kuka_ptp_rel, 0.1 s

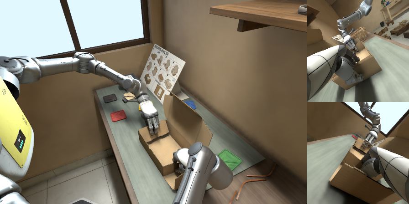R joints 42 50 -44 90 112 -66 -64, 601 -181 37, -7 27 -96, -4 96 27, 0, tips 18 48 133, 18 60 135, 7 48 67, -11 47 60. L joints 58 51 -70 102 113 -34 -47, 588 52 59, -2 -33 -94, -7 94 -33, 31, tips 15 -28 134, 26 -75 136, 7 -75 136, -11 -44 69. Torso joints 727. Base. Camera 362 -557 690, 31 76 -58, 91 -42 -6

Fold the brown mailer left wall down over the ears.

L: PTP_REL {A1 -1.52, A2 -0.28, A3 1.55, A4 -0.61, A5 1.33, A6 -0.31, A7 -2.30}
L: GRIP(30.4)
L: SET_ring({ring_x 0.0, ring_y 0.5, ring_z 1.6})
